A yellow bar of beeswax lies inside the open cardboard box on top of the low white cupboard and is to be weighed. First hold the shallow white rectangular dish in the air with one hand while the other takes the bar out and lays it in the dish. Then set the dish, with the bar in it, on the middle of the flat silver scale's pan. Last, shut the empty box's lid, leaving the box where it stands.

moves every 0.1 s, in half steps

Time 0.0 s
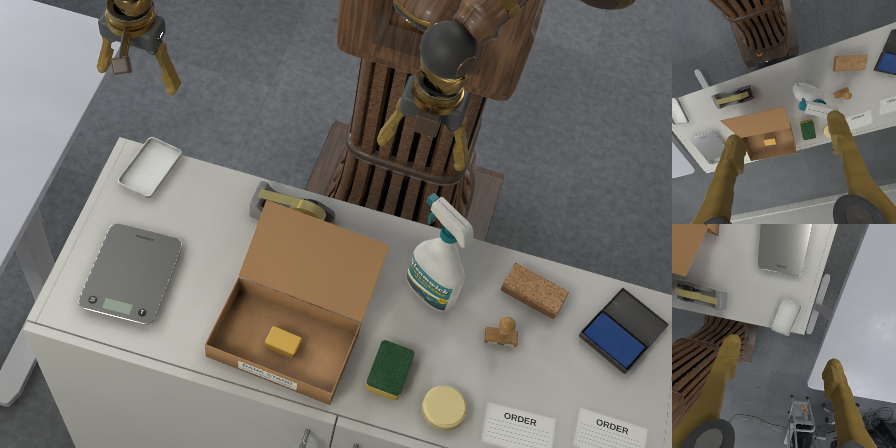C559 R448805496500600500405500532100e492702541 L554791457500600500595500469100e608701505

R502500504500500500489 L502500504
R501514506496502502500
R502538511490502505500
R504576519480506509500
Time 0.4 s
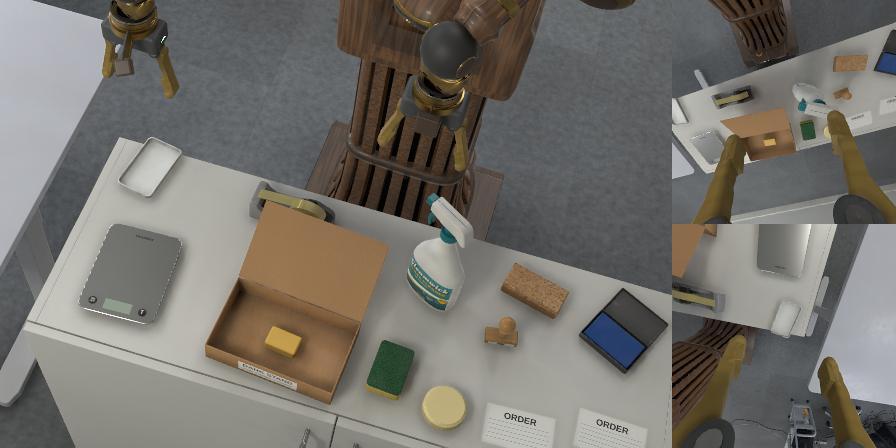C559 R448810496499600496405500532089e492703541 L554791457500600500595500469100e608701505

R506610528472508510500
R507632533465510513500
R508642536464510515500
R508642536463510517500
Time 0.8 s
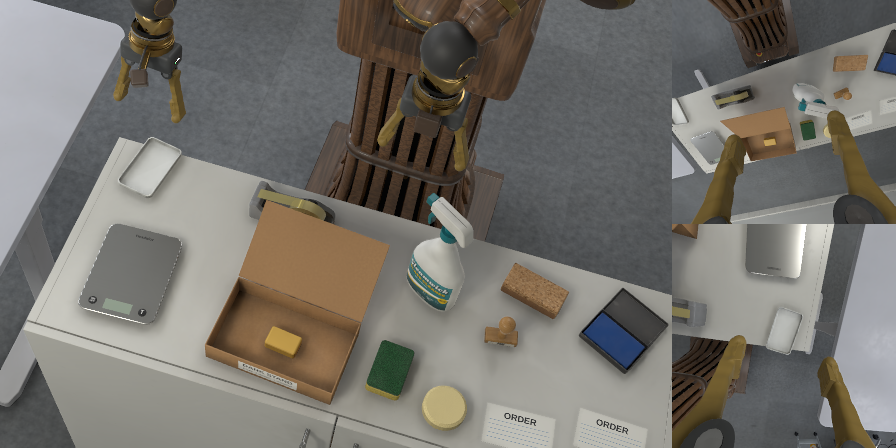C559 R449833501491597478407500538089e477708544 L554791457500600500595500469100e608701505

R508642536463510517500
R504626534464510515500
R503602528471510512500
R501566520480506509500
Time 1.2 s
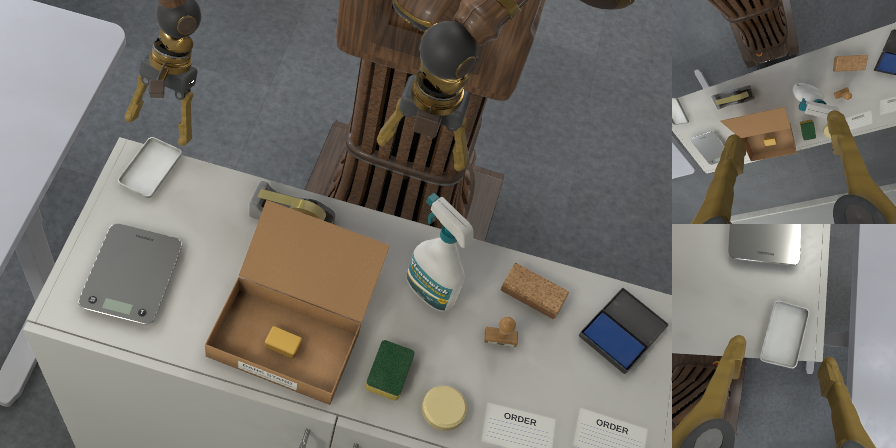C559 R450854506481590460410500543089e452729549 L554791457500600500595500469100e608701505

R501532513
R500510507
R500500504497500501500
hold
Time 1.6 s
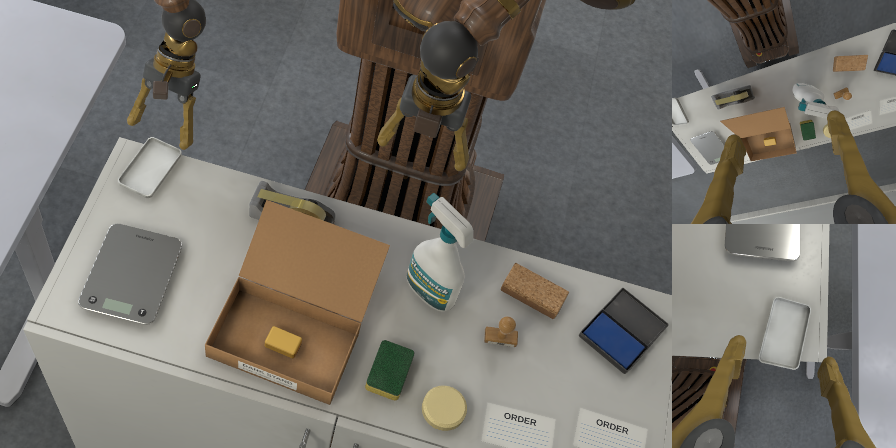C559 R451857507480588458410500543089e448736551 L554791457500600500595500469100e608701505

hold
R500502504 L501500503500502500474
R499514502 L497506498498512496500
R497528498 L489516491497526493500
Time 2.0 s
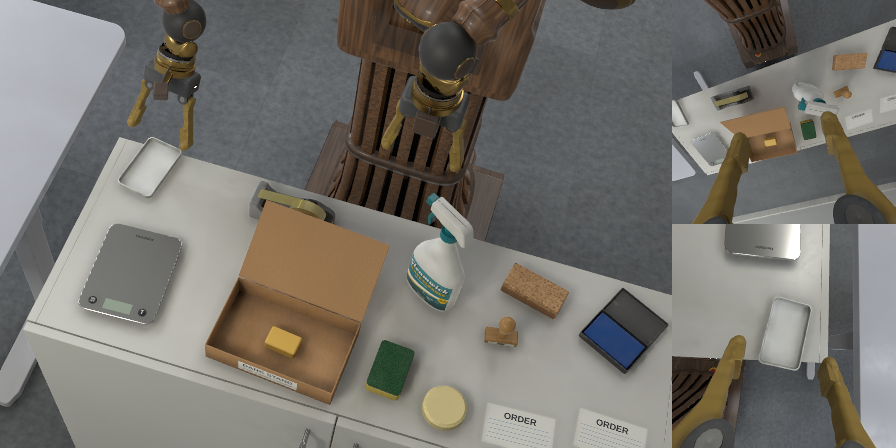C559 R451858507480588457410500543089e447737551 L554791457501600500594499465078e607701505

R495542497 L479526484496542488500
R495550497 L475534479495552485500
R496548500 L473538475494560484500
R497540501 L471540474492562483500
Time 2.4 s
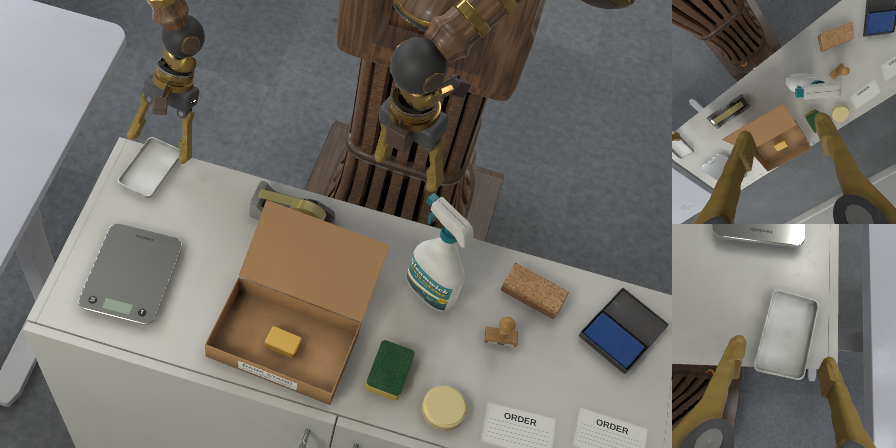C559 R450866506480588458410500544089e445745548 L550797453508600496581491442074e601706500

R501528503 L471540474492562483500
R500520504500500500470 L471540474492562483500
R500510504 L471540474494562484500
R500504504 L471540474494564484500
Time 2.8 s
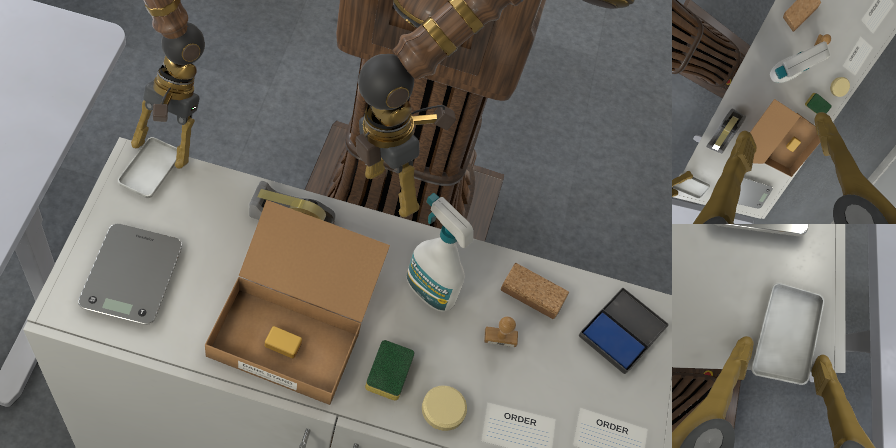C559 R449870506479588458410500544068e444749547 L544805447516598486548480414074e593713496

L471540474494564484500e461570453
R501498503 L470540473492562483500e470572447
R501486503 L470540473492562483500e472574448
R502470501 L471538472492562483500e475574450
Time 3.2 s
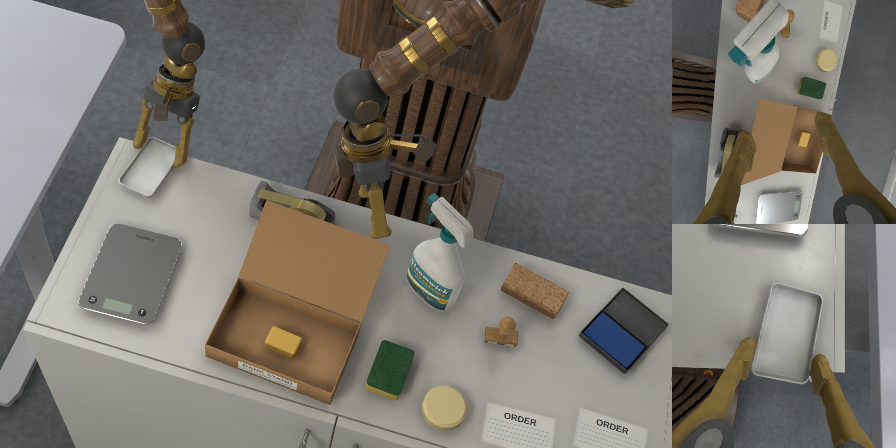C559 R450869505480588458410500544067e444749547 L539812442520595476510473404074e588721491

R504450498500496500500 L470538473494564484500e476576453
R509436489500492500500 L470538473494562484500e476574460
R522434469502480501500 L470540473494562484500e476574463
R535442449501468503500 L470540473492562483500e480578461
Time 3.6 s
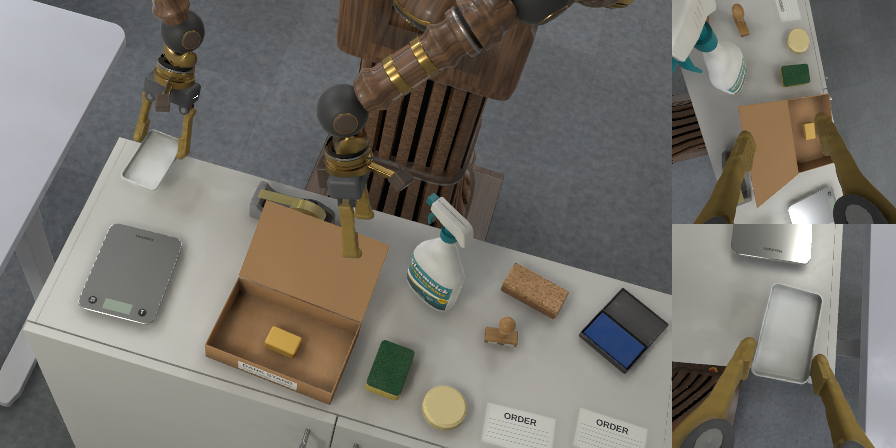C559 R452859502483588456407500537067e448739548 L533819437518592465471471409074e585729487

R545452434501460503500 L470540473491562485500e483574463
R551460428500456500500 L470540473493562486500
R552464427498456499500 L469538475494564484500
R552468427498454499500 L468538477494564484500e484574473
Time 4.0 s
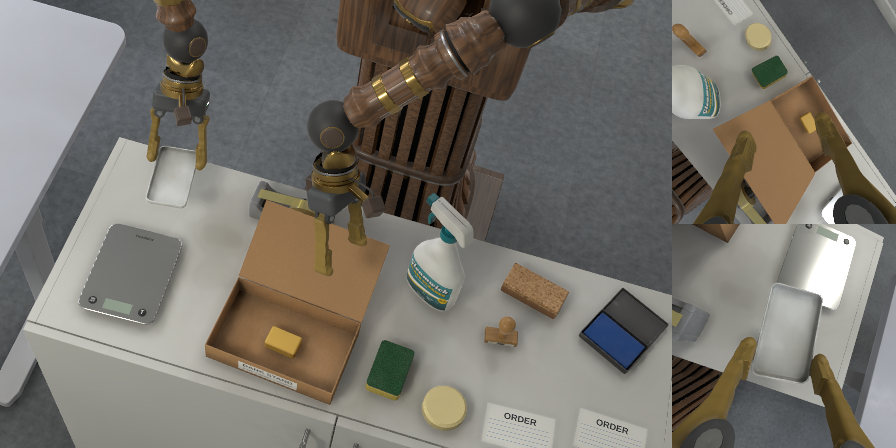C559 R461852489495588453401500512067e454732542 L527826431512589456436473428074e583736483

R551468426500454500500 L469538475492564483500e492578468
R553466425500454500500 L469540475492562483500e494580470
R553466425500456500500 L469538475494562484500
R552466427498456499500 L468538477494562484500
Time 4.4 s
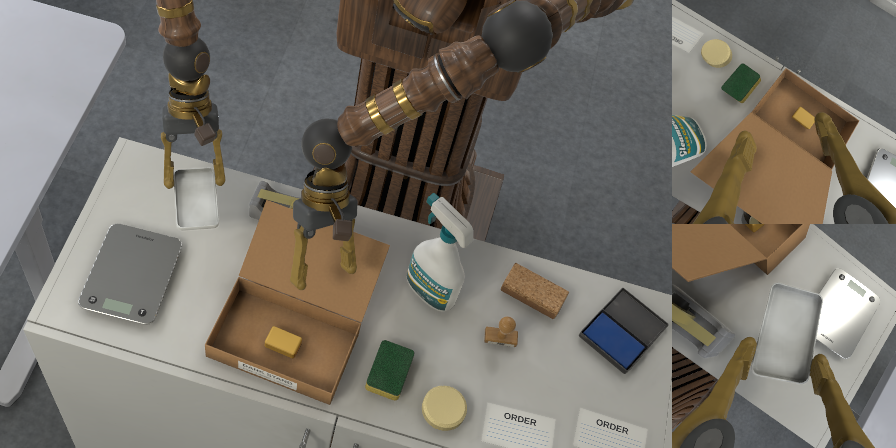C559 R469848477506589454401500487067e460729537 L522833427505587450414478454074e582745480

R551468428498456499500 L468538477494564484500
R550468430498456499500 L469540478492564483500
R545472441500462500500 L469538478492564483500
R535476454499470502500 L469538478494562484500
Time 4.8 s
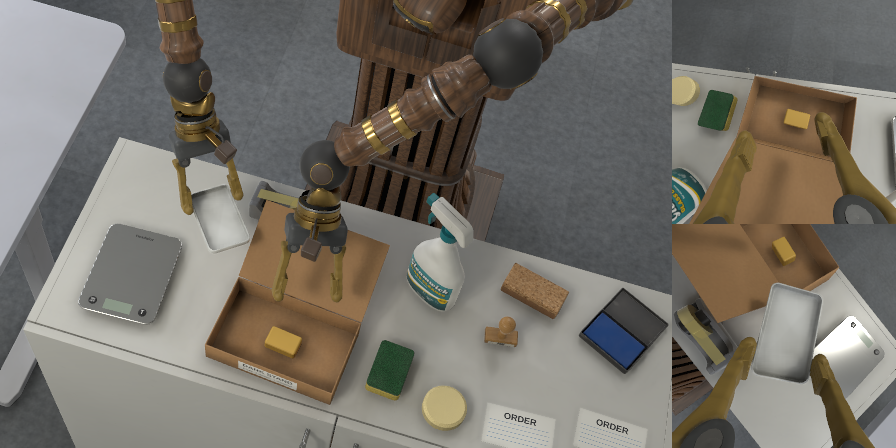C559 R477843464518589457407500462067e462730533 L516840422494585447401487491074e580752478

R522484474497482501500 L468538479494562484500
R512490489498492499500 L471536482493560486500
L475530484493554488500
R501498503 L482524488495544490500
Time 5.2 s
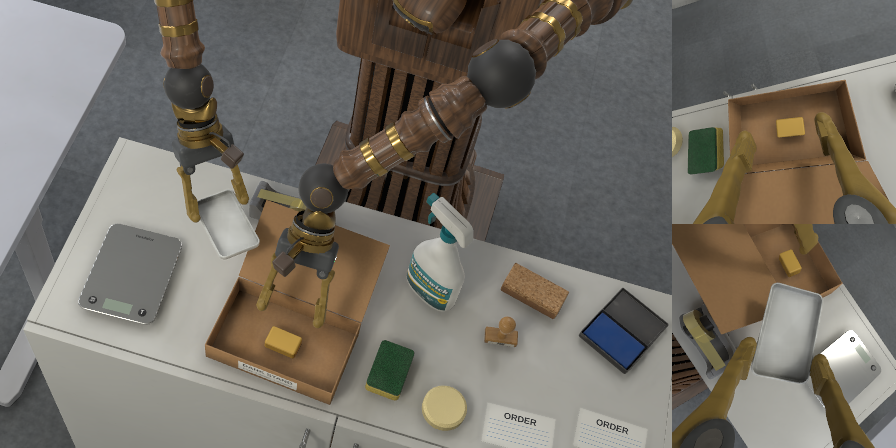C559 R480841460521588458411500455067e463730532 L510848417482584449405498530074e580761477

L491514496497528493500
hold
hold
hold
hold
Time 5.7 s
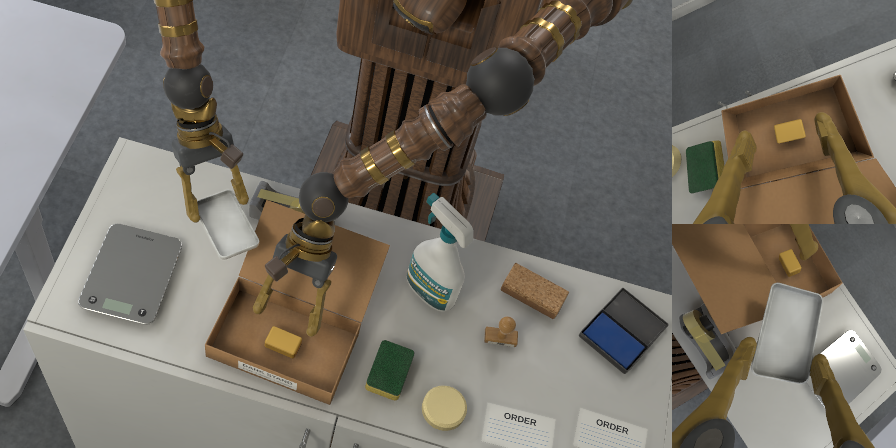C559 R480841460521588458411500455067e463730532 L509849416480584450408500538074e580764476

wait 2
R504496505 L503494509
L502494511
hold
L503494509
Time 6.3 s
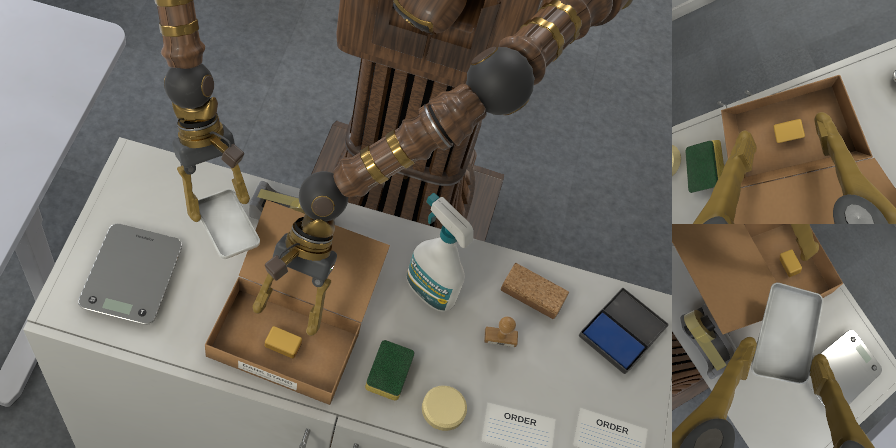C559 R480841460521588458411500455067e463730532 L508849416480584450408500538074e580764476

R500498504
hold
L503498507
L502514504
L501536503
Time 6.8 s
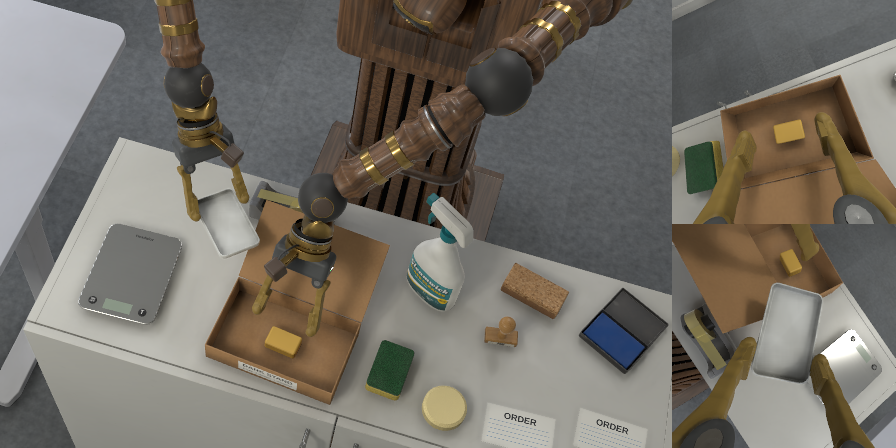C559 R480841461521588458411500455067e463730532 L508851416480584450408500538074e580765476

L503558502
L503568502
L506564506
L508552510
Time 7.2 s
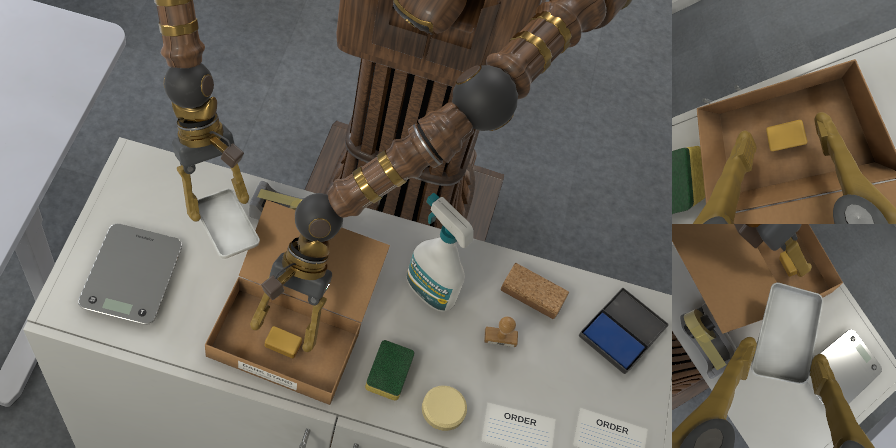C559 R480841461521588458411500455067e463730532 L508863415480584450408500538074e577776478

L508534513
L508522513
L508510513
hold
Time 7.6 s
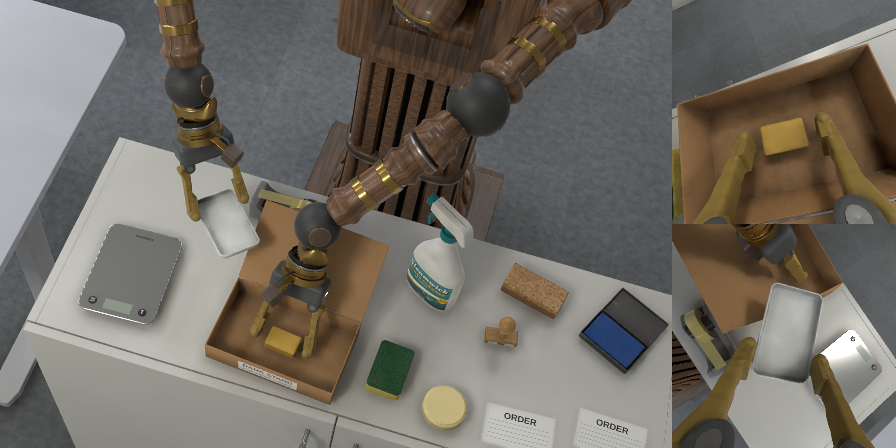C559 R480841461521588458411500455067e463730532 L508868415480584450407500538074e576783480

hold
L507492514500500500474
hold
hold
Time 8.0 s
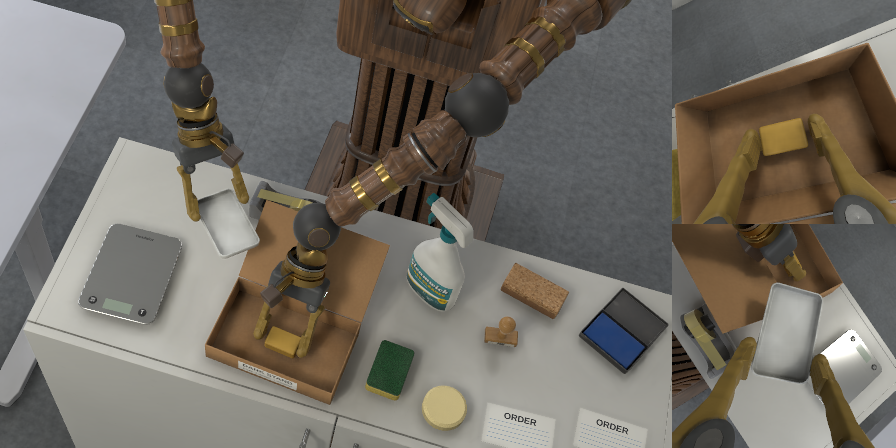C559 R480841461521588458411500455067e463730532 L507868415480585450407500538053e576784480

hold
L511490512
hold
hold
hold
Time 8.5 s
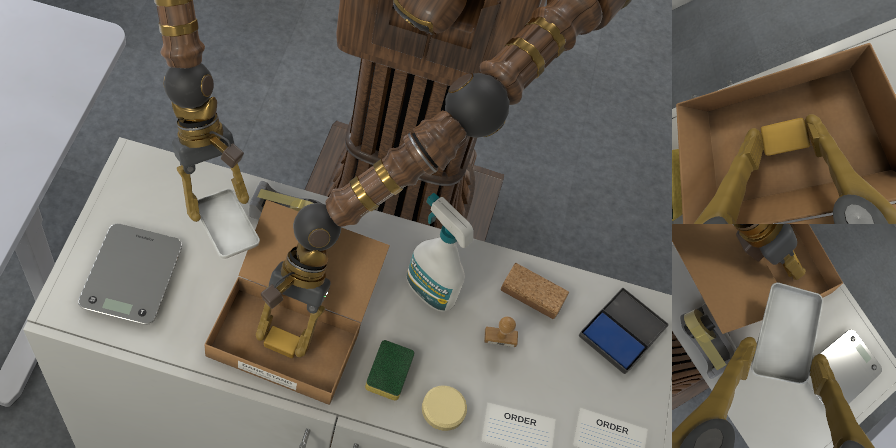C559 R480841461521588458411500455067e463730532 L508868415480584450407500538052e576784480

L510488514
L508476513
L508458513e506500494
L507438512499502502500e511480486
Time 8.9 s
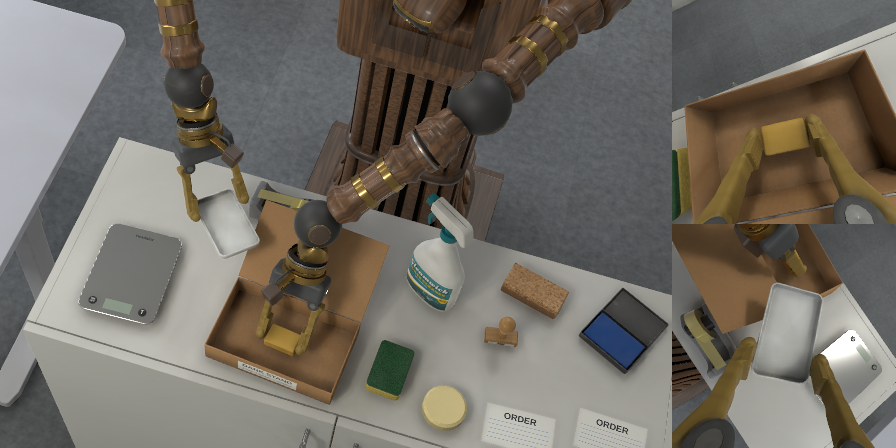C559 R480841461521588458411500455067e463730532 L508865415480584450407500538052e577781479

L505418510e515466484
L501400517499508502500
L493390526500514500500
L481394545500524500500
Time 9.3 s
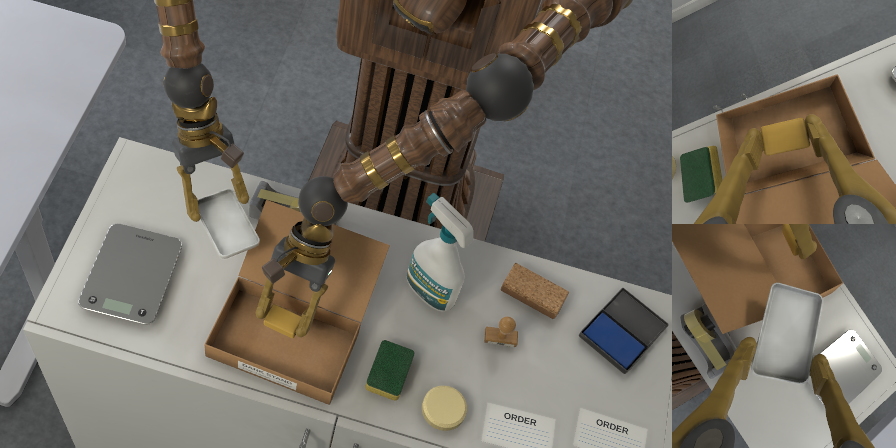C559 R480841461521588458411500455067e463730532 L507851416477584451409500541052e580767475

L468402565500534500500
L459416581499542502500
L455424588499546502500
L451434590499546502500e508488498
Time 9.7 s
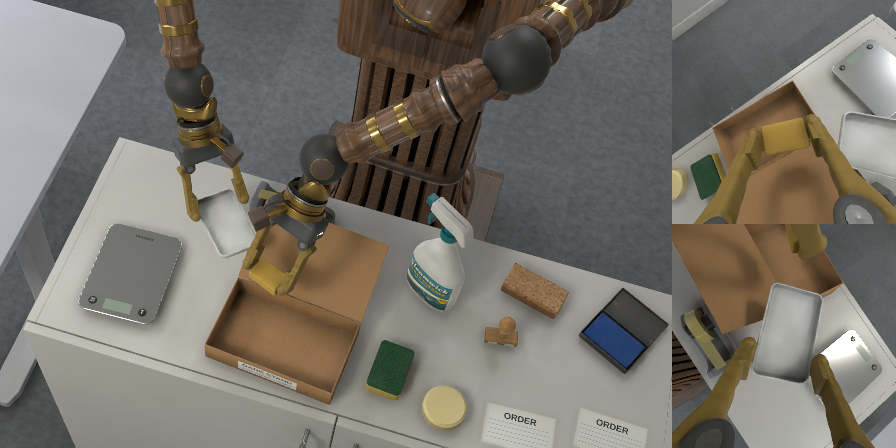C559 R480841461521588458411500455067e463730532 L499834429465584458423500563052e583752476

L450438592500546500500e505502496
L449444593500546500500
L449452593500544500500
L451480587499540502500
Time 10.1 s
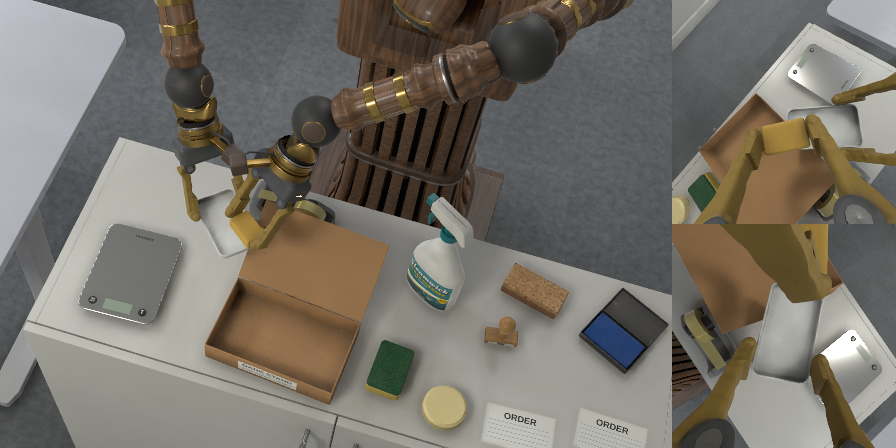C559 R480841461521588458411500455067e463730532 L491826442457584467440500580052e584747477

L455506573501534503500
L467530550501522503500
L480536527
L493528515500504500500
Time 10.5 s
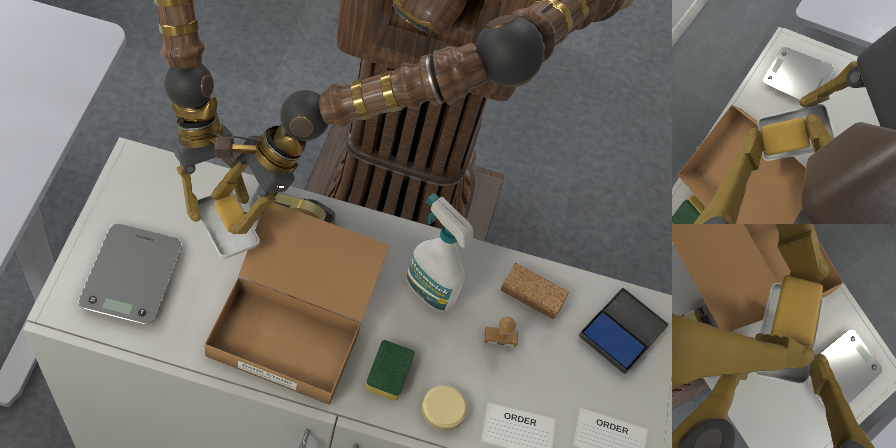C559 R480841461521588458411500455067e463730532 L484830451451584475453499588052e581751478

hold
L503502507
hold
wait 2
L502508504
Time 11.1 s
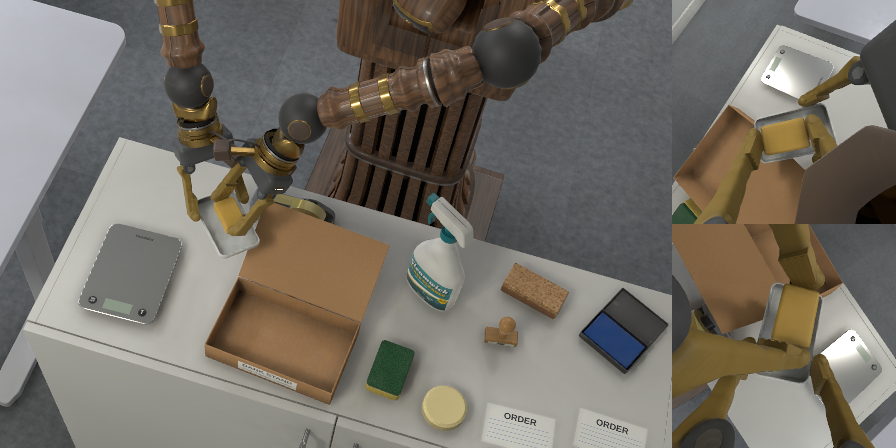C559 R480841461521588458411500455067e463730532 L484832452451584475454499589052e580752479

L501522503499500497500
L501530503
L502532504502500497500
L505524503
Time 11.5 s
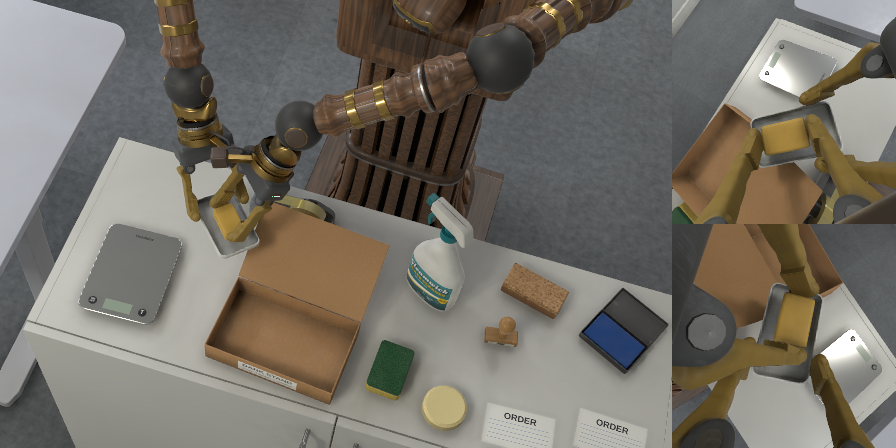C559 R480841461521588458411500455067e463730532 L484836451453585475454500589052e578756479

L506518506500500500510
L504508505498500499509
L503502507
hold
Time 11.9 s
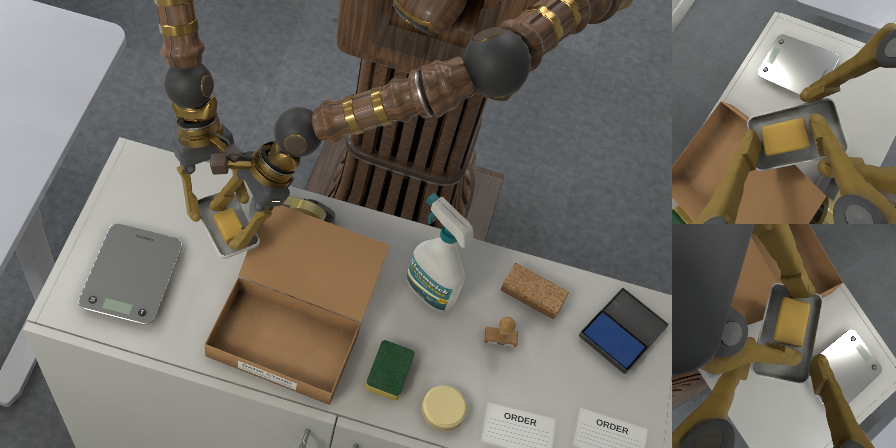C559 R480841461521588458411500455067e463730532 L484839451454585476454500589062e578758479

L505496508
L505484508499500502500
L506470509e509516489
L511452509
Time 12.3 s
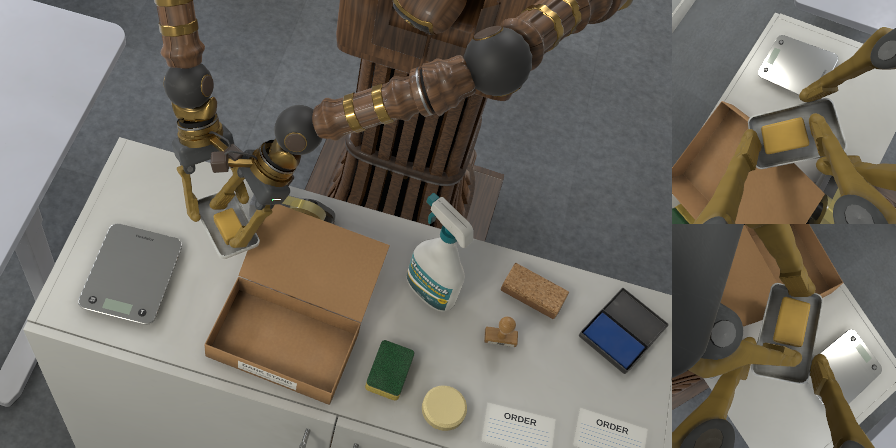C559 R480841461521588458411500455067e463730532 L484837451453585476454500589062e578757479

L515440510
L520428513
L522420517
L523426515
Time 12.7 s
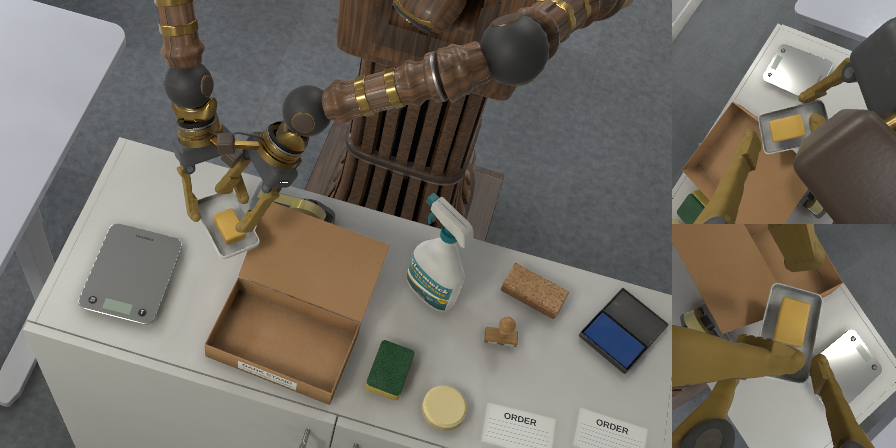C559 R480841461521588458411500455067e463730532 L487826452453585475454500589062e582748478

L519440515
L515464510
L507482507
hold
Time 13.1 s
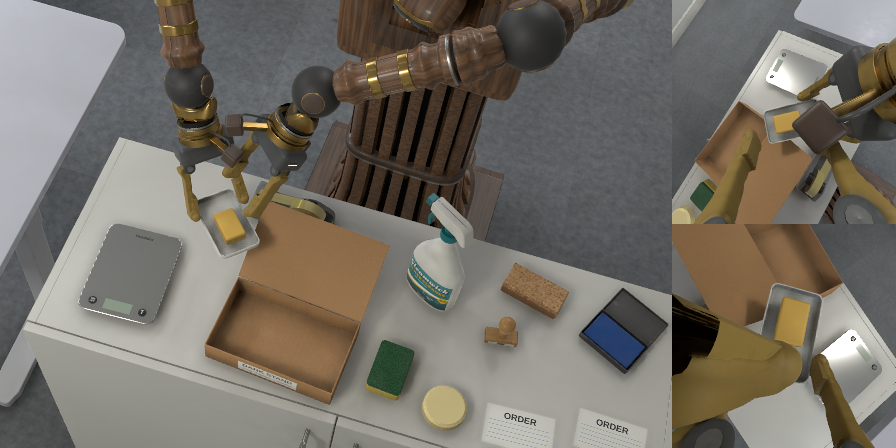C559 R480841461521588458411500455067e463730532 L489819454453585475454500589062e586742478

L501496506
hold
R501498503 L506496506500500500539
R490502501499506502500 L521492509
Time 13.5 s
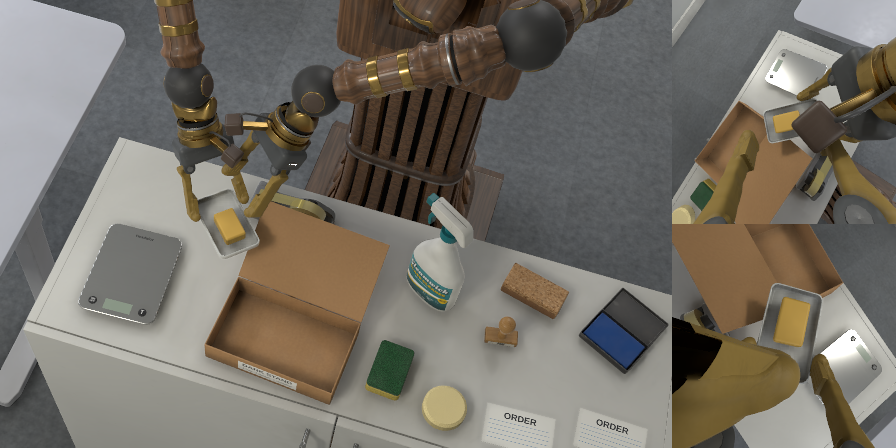C559 R480841461521588458411500455067e463730532 L489818454453585476454500589075e586742478

R479510499500514500500 L542484513
R463518498500524500500 L571474520e555478478
R452526497498532499500 L595466523e575464477
R444528495497536501500 L610462526e588458478
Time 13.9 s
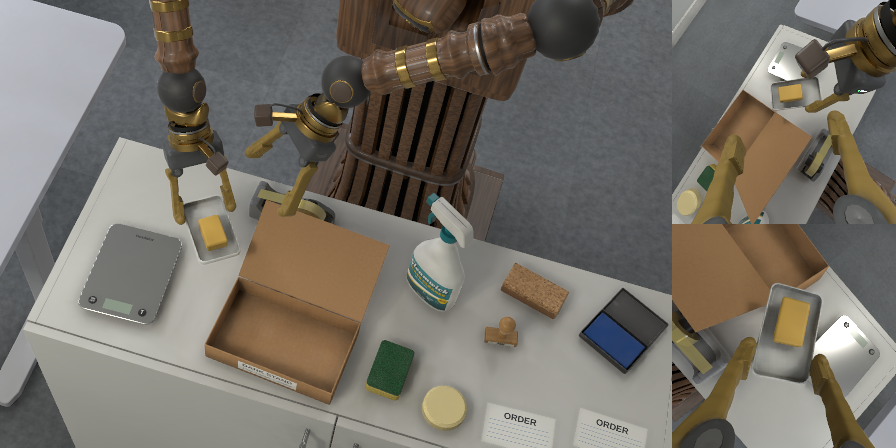C559 R474844460516588456406501466067e462732531 L499815456453585476454500589100e594734477

R441530492497538501500 L613462528e591458485
R439530494499538502500 L595468526e578472486
R438532493500538500500 L574476522e558488488
R439530494500538500500 L543486514e533504486
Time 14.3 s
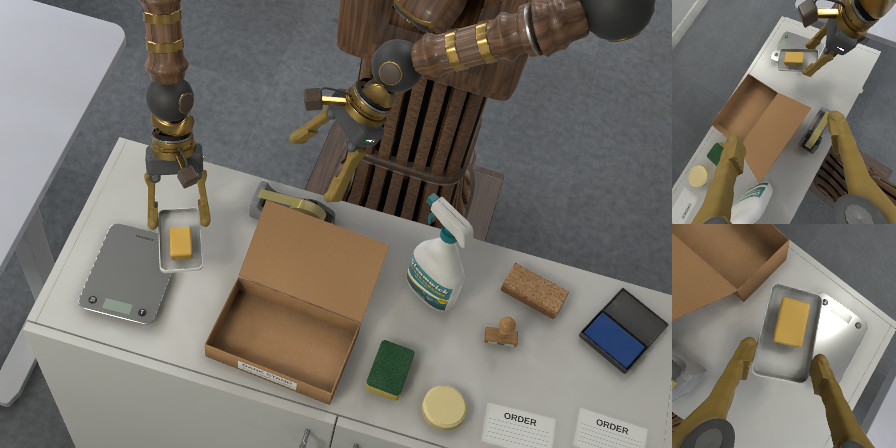C559 R464850458506588453401500489067e462736528 L516809459453585476454500589100e609724477

R439532494500538500500 Le513516484
R439532494499538502500
R441534495499538502500
R447538497499534502500
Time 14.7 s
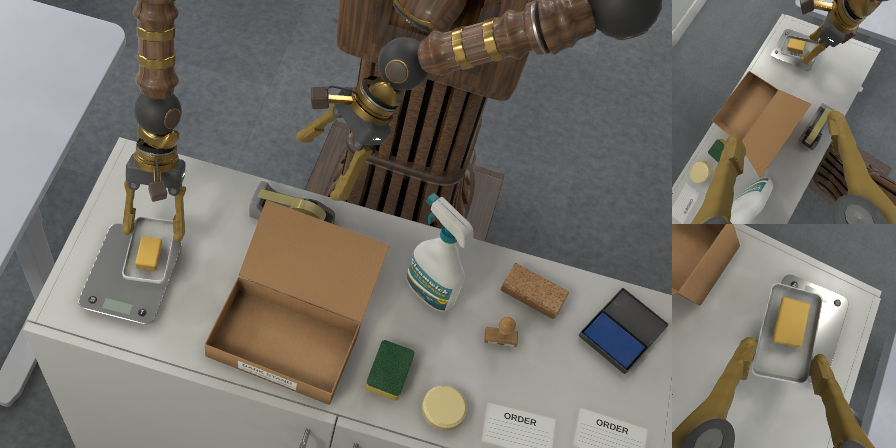C559 R452857456494588453401501515067e463741524 L518808460453585476454500589100e611723477

R456542498500528500500
R474542500500518500500
R486536503
R496528502
